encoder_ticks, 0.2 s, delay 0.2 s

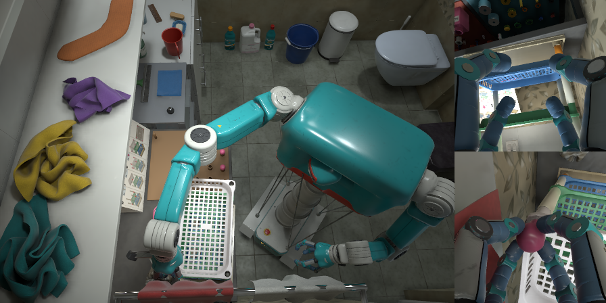R joints 92 42 -63 48 -91 88 33, 655 -243 414, 27 14 -95, -96 13 -25, 21, tips 0 -16 123, 17 0 123, 0 18 123, -17 0 123. L joints 11 13 -25 135 -149 97 115, 354 79 199, 37 -53 -76, 46 82 -34, 50, tips 0 32 123, 32 0 123, 0 -32 123, -32 0 123. Torso joints 600. Base. Camera 601 -95 1316, -35 -24 -91, -59 81 1
3099,2522,1332,2599,1012,3044,2422,21,0,-16,123,17,0,123,0,18,123,-17,0,123,2177,2194,1762,3581,349,3148,3355,50,0,32,123,32,0,123,0,-32,123,-32,0,123,600,0,0,2048

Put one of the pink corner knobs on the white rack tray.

3091,2525,1332,2607,1010,3037,2423,6,0,-9,119,4,0,117,2,6,117,-6,0,119,2177,2194,1762,3581,349,3148,3355,50,0,32,123,32,0,123,0,-32,123,-32,0,123,600,0,0,2048
